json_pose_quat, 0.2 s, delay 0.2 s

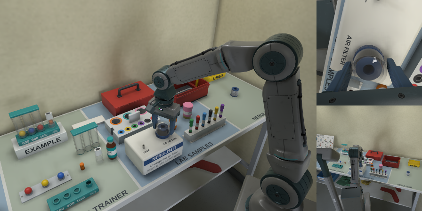R 503 -49 121, 0 0 -100, 100 1 0, 61. Camera 163 589 736, 41 -71 -57, -86 -50 1
{"arm": {"position": [0.503, -0.049, 0.121], "rotation": [0.001, 0.705, 0.709, 0.001], "gripper": 0.061}}

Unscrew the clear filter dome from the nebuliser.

{"arm": {"position": [0.498, -0.047, 0.120], "rotation": [0.003, 0.926, 0.377, 0.005]}}
